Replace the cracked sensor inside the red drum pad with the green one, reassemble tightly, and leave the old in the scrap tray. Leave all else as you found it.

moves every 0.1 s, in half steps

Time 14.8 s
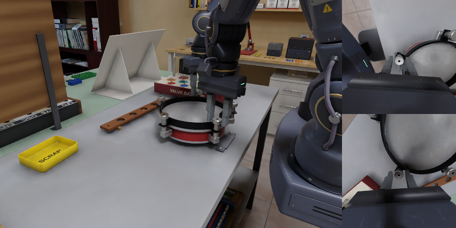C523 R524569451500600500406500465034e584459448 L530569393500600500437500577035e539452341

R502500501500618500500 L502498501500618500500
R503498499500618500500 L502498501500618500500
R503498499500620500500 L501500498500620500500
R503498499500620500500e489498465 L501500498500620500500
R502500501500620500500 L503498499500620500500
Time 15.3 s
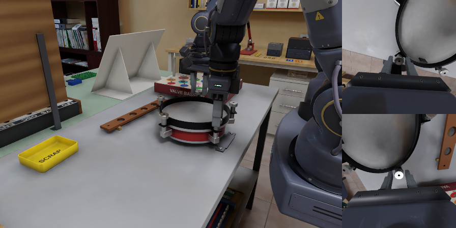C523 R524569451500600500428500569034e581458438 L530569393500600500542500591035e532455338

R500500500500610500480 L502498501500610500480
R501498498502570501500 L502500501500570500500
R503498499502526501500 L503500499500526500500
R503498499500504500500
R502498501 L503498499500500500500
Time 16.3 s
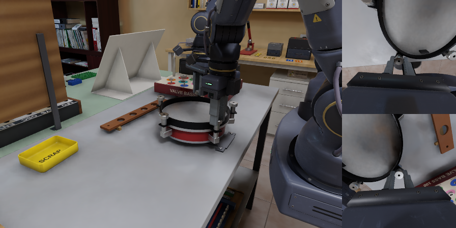C523 R524569451500600500441500581023e581458436 L530569393500600500557500582025e532455337

R503498499500380500500 L503498499500378500500
R502498501498380499500 L503498499500378500500
R502498501498378499500 L503498499500378500500
R502498501500380500500 L503498499500382500500
R500498500500380500500 L503498499500380500500
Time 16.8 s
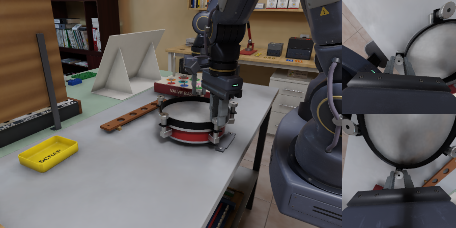C523 R524569451500600500402500482023e584459446 L530569393500600500451500587025e538453340

R500498500500380500500 L503498499500380500500
R500498500500380500500 L503498499500380500500
R500498500500382500500 L503498499500382500500e528492518
R500498500500380500500 L503498499500380500500
R500498500500382500500 L503498499500382500500
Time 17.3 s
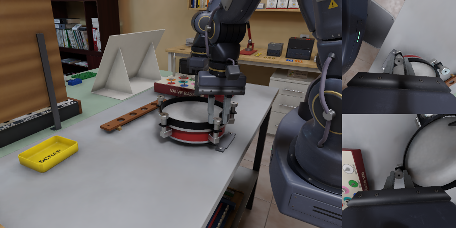C523 R524569451500600500474500403023e586462456 L530569393500600500400500493025e544451344

R500498500500380500500 L503498499498380499500
R501498498500380500500 L503498499498380499500
R501498498500380500500e504520537 L503498499500380500500
R501498498500382500500 L503498499499382502500
R501498498500382500500 L503498499500382500500
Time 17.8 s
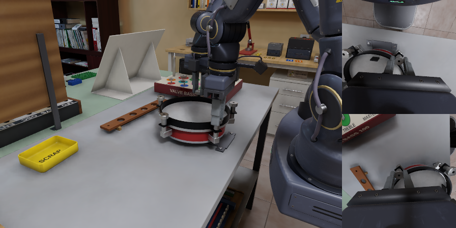C523 R524569451500600500576500435023e587466465 L530569393500600500464500407025e552449349

R501498498500382500500 L503498499500382500500
R501498498500380500500 L503498499500380500500
R501498498500380500500 L503498499500380500500
R501498498500380500500 L503498499500380500500e543502534
R501498498500380500500 L503498499500380500500
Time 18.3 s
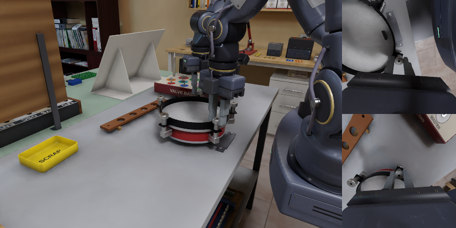C523 R524569451500600500592500540023e589471472 L530569393500600500568500427025e561449355

R501498498500380500500 L503498499500382500500
R501498498500382500500 L503498499500382500500
R501498498500380500500 L503498499500380500500
R501498498500378500500 L503498499498380499500
R503498499500390500500 L503498499498390499500
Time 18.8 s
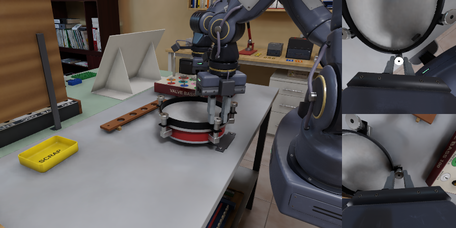C523 R524569451500600500503500600023e590477479 L530569393500600500595500530025e574451365

R503498499500432500500e500522519 L503498499500432500500
hold
R501498498500496500500
hold
hold
R503498499500500500511 L503498499500500500510
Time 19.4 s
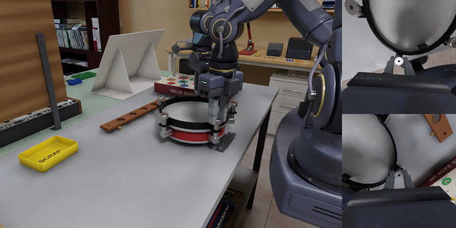C523 R524569451500600500473500596023e590480482 L530569393500600500582500557025e578453369

hold
hold
hold
hold
R501500498
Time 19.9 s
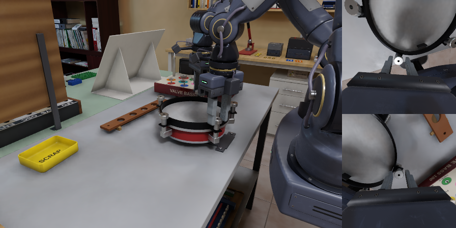C523 R524569451500600500473500596034e590479482 L530569393500600500582500557035e578453369

R501500498500508500500 L501500498500510500500
R501498498500550500500 L501500498500550500500
R501498498500596500500 L501498498500594500500
R501498498501616498500 L499498497500616500500
R501498498501618498500 L499500497500618500500
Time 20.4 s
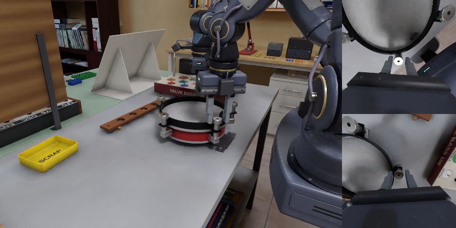C523 R524569451500600500532500595034e589476478 L530569393500600500600500501035e571450363

R501498498500618500500 L501500498500618500500
R501498498502618501500 L503498499500618500500
R503498499502618501500 L503498499500616500500
R503498499500620500500 L501498498501618498500
R501498498500618500500 L501498498501618498500
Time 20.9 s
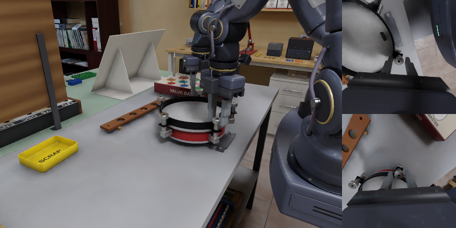C523 R524569451500600500599500513034e588469470 L530569393500600500545500411035e559449354

R500498500500618500500 L501498498500620500500
R501498498500618500500 L503500499500618500500
R503498499500620500500e495488477 L503500499500618500500
R503498499500620500500 L501498498500618500500
R503500499500620500500 L501498498501620498500
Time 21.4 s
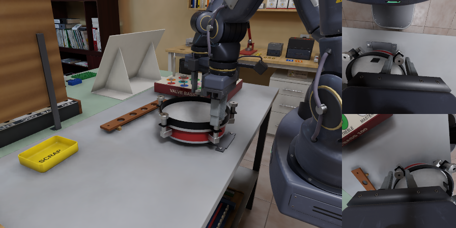C523 R524569451500600500555500416034e587465463 L530569393500600500439500421035e550449347

R501500498500618500500 L501500498501618498500
R501500498501620498500 L501500498500620500500
R501498498501620498500 L503498499500620500500
R503498499500620500500 L503498499500618500500
R502498501502622501500 L503500499500620500500
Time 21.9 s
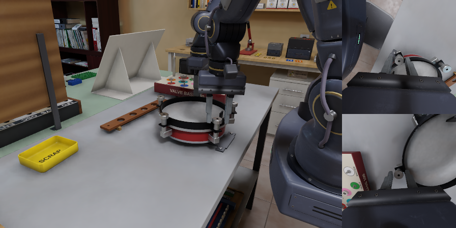C523 R524569451500600500448500415034e585461454 L530569393500600500402500521035e542451343

R502498501500616500500 L503500499500618500500
R501498498500616500500 L500500500500618500500
R503498499500620500500 L500498500500620500500
R503500499502618501500 L503498499500618500500
R503500499500620500500 L503500499500620500500e482506490
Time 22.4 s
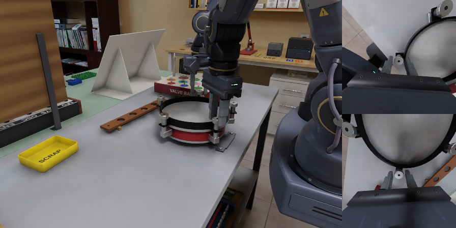C523 R524569451500600500400500509034e583459444 L530569393500600500475500597035e536454339

R501498498500620500500 L503500499500620500500
R502498501500620500500 L503498499501620498500
R503498499502620501500 L501498498501620498500
R503498499502612501480e489500465 L500500500502612501480
R501498498500570500500 L502500501500570500500
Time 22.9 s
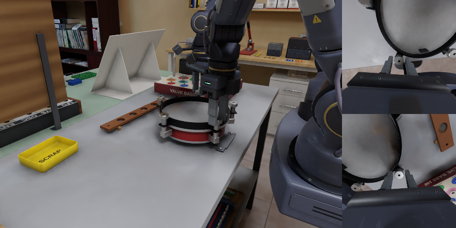C523 R524569451500600500463500593034e580458433 L530569393500600500575500566035e530456336

R502500501 L503498499500526500500
L502498501
hold
hold
R503500499500500500500
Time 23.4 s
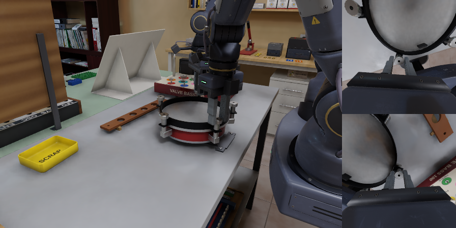C523 R524569451500600500473500596023e580458433 L530569393500600500582500557026e530457336

hold
R503500499500492500500 L503500499500492500500
R503500499500450500500 L503500499500450500500
R503500499500406500500 L503500499500406500500
R503500499500386500500 L503500499500386500500
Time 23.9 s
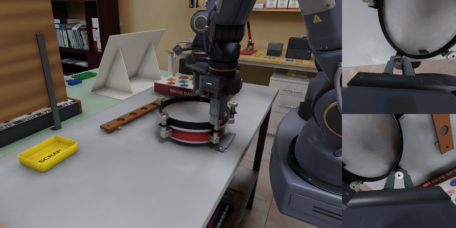C523 R524569451500600500441500581023e581458436 L530569393500600500557500582025e532456337

R502500501500380500500 L503500499500380500500
R502500501500380500500 L503500499500380500500
R502500501500380500500 L503500499500378500500
R502500501500380500500 L503500499500380500500
R502500501500380500500 L503500499498380499500e526490517
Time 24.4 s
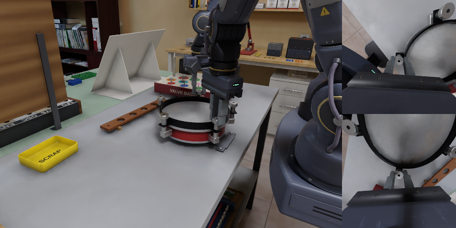C523 R524569451500600500402500482023e584459447 L530569393500600500450500587025e537453340

R502500501500380500500 L503500499498380499500
R500500500500382500500 L503500499500382500500
R500500500500382500500 L503500499500384500500
R500500500500382500500 L503500499500382500500
R500500500500382500500 L503500499500382500500
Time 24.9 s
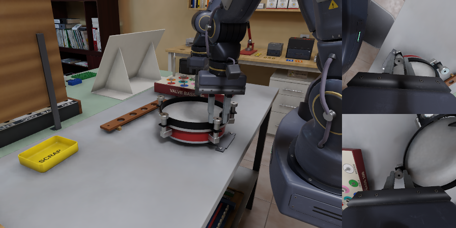C523 R524569451500600500474500403023e586462456 L530568393500600500400500493025e544451344

R500500500500380500500 L503500499500380500500
R500500500500380500500 L503500499500380500500
R501500498500382500500 L503500499500382500500
R501500498500380500500 L503500499500380500500e532494524
R501500498500378500500 L503500499500378500500
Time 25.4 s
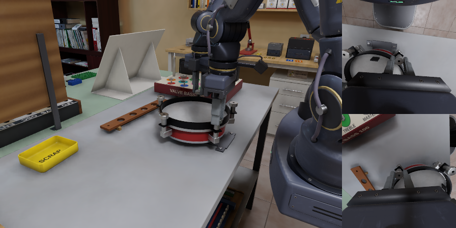C523 R524569452500600500576500435023e588465464 L530568393500600500463500407025e552449348

R501500498500380500500 L503500499500382500500
R501500498500380500500e503524535 L503500499500380500500
R501500498500380500500 L503500499500380500500
R501500498500380500500 L503500499500380500500
R501500498500382500500 L503500499500380500500
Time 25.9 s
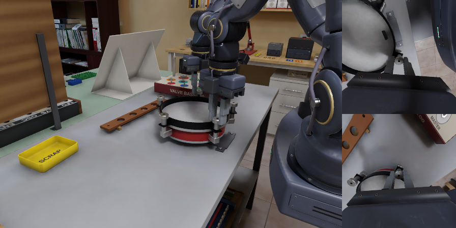C523 R524568452500600500592500540023e589471473 L530568393500600500568500427025e561449355

R501500498500382500500 L503500499500382500500
R503500499500382500500 L503500499500382500500
R503500499500380500500 L503500499500380500500
R503500499500380500500 L503500499500382500500
R503500499500388500500 L503498499500390500500
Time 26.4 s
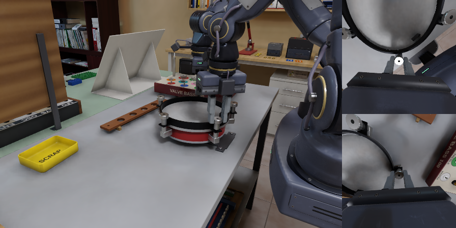C523 R524568451500600500503500600023e590477480 L530568393500600500595500530025e573451364

R503500499500432500500 L503498499500434500500
L503498499500478500500
R503500499500496500500 L503498499500496500500
hold
hold
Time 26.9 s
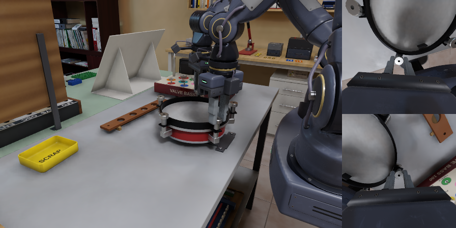C523 R524568451500600500473500596023e590479481 L530568393500600500582500558025e577452368

R503500499500502500511 L503498499500502500510
hold
R503500499500500500500
hold
L501500498
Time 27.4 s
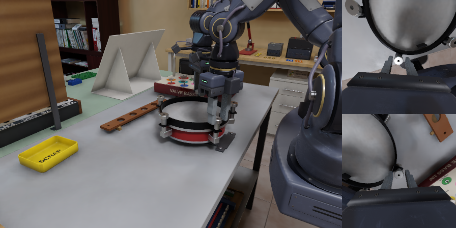C523 R524569451500600500473500596034e590479481 L530568393500600500582500557035e577452367

hold
R501498498500508500500 L501500498500508500500
R501498498500550500500e498494495 L501500498500550500500
R501498498502594501500 L501498498500596500500
R501498498502614501500 L501498498500616500500
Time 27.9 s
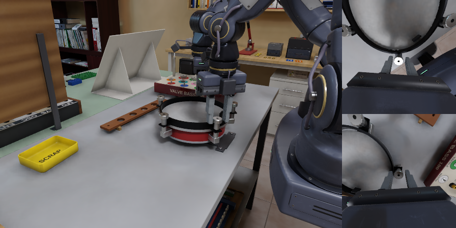C523 R524569452500600500520500598034e589477480 L530568393500600500599500512035e573450364

R501498498500620500500 L501500498500620500500
R501498498500618500500 L501500498500618500500
R501498498500618500500 L501498498500618500500
R501498498500620500500 L501498498501618498500
R503498499500620500500 L503498499501618498500
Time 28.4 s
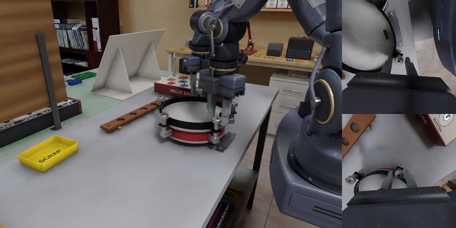C523 R524569451500600500597500523034e589470472 L530568393500600500554500416035e560448355

R500498500502618501500 L501498498500618500500
R503498499500618500500e495486477 L501500498500616500500
R503500499500618500500 L503500499500618500500
R503500499500618500500 L503498499500618500500
R501498498500620500500 L501498498501618498500
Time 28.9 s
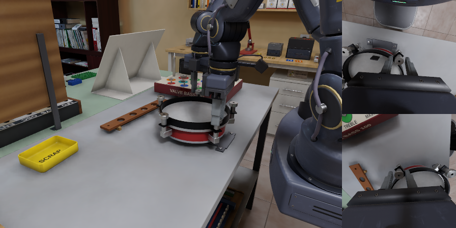C523 R524569451500600500564500423034e588465465 L530568393500600500448500414035e551449348

R501498498500618500500 L501500498501616498500
R501498498500620500500 L501500498500618500500
R503498499500618500500 L503498499500618500500
R503498499500620500500 L503498499500622500500
R501498498500618500500 L503500499500620500500
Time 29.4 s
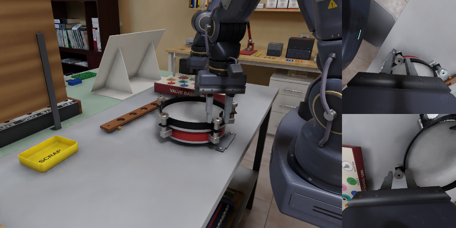C523 R524569451500600500458500409034e586461456 L530568393500600500401500510035e543451343

R500498500500618500500 L503500499500618500500
R502500501500618500500 L500500500500616500500e484508490
R503500499500620500500 L500500500500620500500
R503498499500620500500 L503498499500620500500
R501498498500620500500 L503498499500620500500
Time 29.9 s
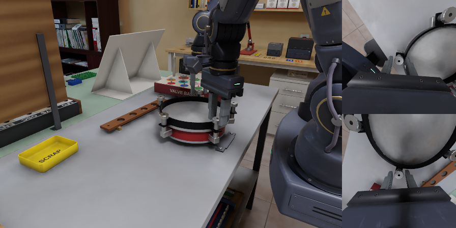C523 R524568451500600500400500498034e584459446 L530568393500600500465500594035e538453340

R501500498500620500500 L503500499500620500500
R503500499500618500500e489496469 L501500498500618500500
R502498501500618500500 L501498498501618498500
R502498501500620500500 L502498501501620498500
R501498498502612501480 L502500501500612500480
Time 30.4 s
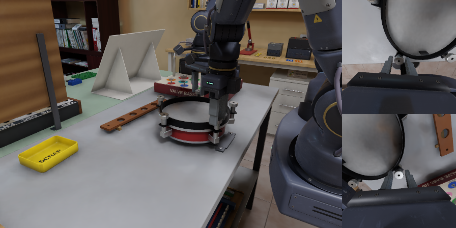C523 R524569451500600500454500589034e581458436 L530568393500600500569500573035e531456336

R503498499502568501500 L503500499500570500500
R503500499500524500500
L502498501
hold
hold
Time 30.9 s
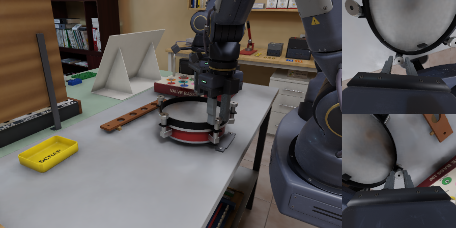C523 R524569451500600500474500596023e580458433 L530568393500600500582500557027e530457336

hold
hold
R503498499500492500500 L503500499502492501500
R503498499500450500500 L503500499502450501500
R503498499500406500500 L503500499500406500500
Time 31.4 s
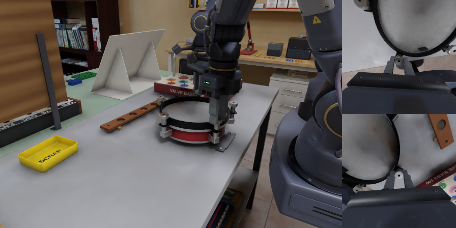C523 R524569451500600500450500587023e580458434 L530568393500600500565500576025e531456336

R503498499500382500500 L503500499500384500500
R503498499500380500500 L503500499500380500500
R502498501500380500500 L503500499500380500500
R502498501500382500500 L503500499500380500500
R502498501500380500500 L503500499500380500500e525488519
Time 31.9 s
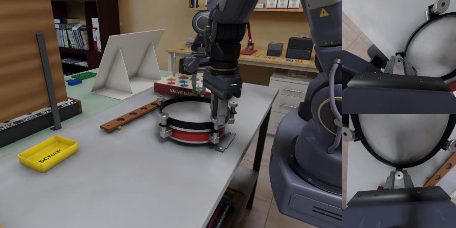C523 R524569451500600500400500493023e583459445 L530568393500600500460500592025e536454339

R502498501500382500500 L503500499500382500500
R500498500500382500500 L503500499500382500500
R500498500500380500500 L503500499500380500500
R500498500500382500500 L503500499500382500500
R500498500500382500500 L503500499500382500500
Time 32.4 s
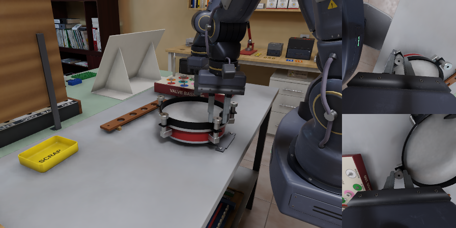C523 R524569451500600500463500407023e586461454 L530568393500600500400500504025e543451343

R500498500500380500500 L503500499500380500500
R500498500500382500500e506518538 L503500499500382500500
R501498498500380500500 L503500499500380500500
R501498498500380500500 L503498499500380500500
R501498498500382500500 L503500499500382500500
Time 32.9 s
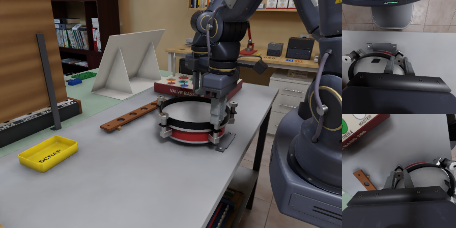C523 R524568451500600500568500426023e588465464 L530568393500600500453500412025e550449347

R501498498500382500500 L503500499500382500500
R501498498500380500500 L503500499500380500500e535496527
R501498498500380500500 L503500499500380500500
R501498498500380500500 L503498499500380500500
R501498498500382500500 L503498499500382500500
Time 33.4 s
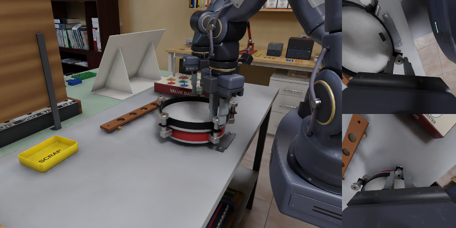C523 R524568452500600500596500529023e589470471 L530568393500600500560500420025e559448353

R501498498500380500500 L503498499500380500500
R501498498500382500500 L503498499500382500500
R501496498500380500500 L503498499500380500500
R503494499500378500500 L503496499500380500500
R503492499500378500500e502530530 L503494499500380500500
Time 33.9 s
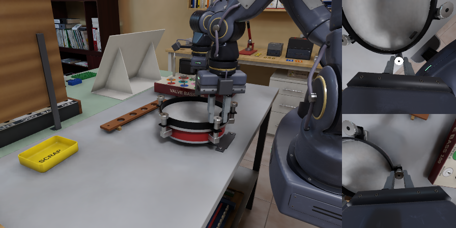C523 R524568451500600500515500599023e590476478 L530568393500600500598500518025e570450361

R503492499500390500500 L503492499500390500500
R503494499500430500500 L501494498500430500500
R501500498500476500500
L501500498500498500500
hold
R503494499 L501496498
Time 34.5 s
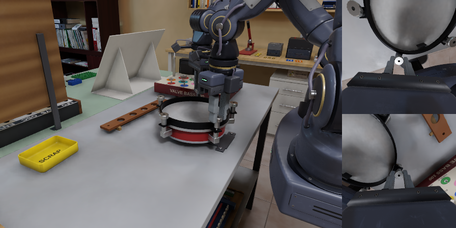C523 R524568451500600500473500596023e590479482 L530567393500600500582500557025e577451366

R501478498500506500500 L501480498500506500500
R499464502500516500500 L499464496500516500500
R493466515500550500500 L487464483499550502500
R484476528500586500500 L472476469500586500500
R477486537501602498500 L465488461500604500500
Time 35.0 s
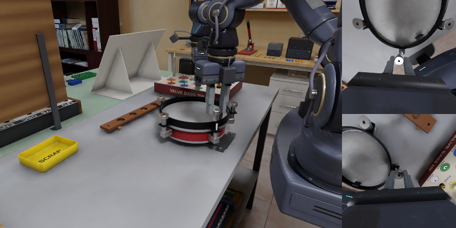C523 R522561455500600499510501599023e592475479 L527561390500600500597500523026e573448356

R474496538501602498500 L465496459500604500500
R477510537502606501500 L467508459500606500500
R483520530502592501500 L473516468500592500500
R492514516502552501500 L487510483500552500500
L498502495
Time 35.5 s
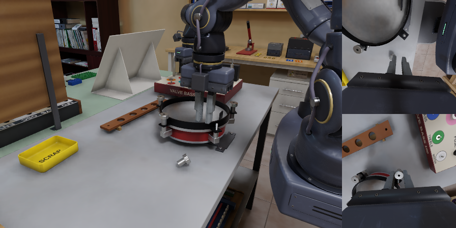C523 R517564464500600500579500561023e588475477 L519562382500600500583500445015e560447345

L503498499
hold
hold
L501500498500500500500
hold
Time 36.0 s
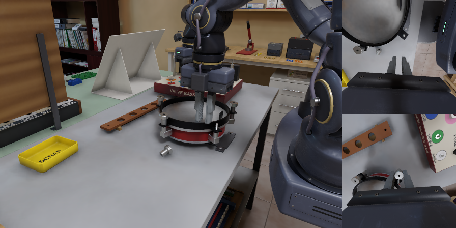C523 R517563464500600500579500561023e588474476 L519562381500600500583500444015e560447346

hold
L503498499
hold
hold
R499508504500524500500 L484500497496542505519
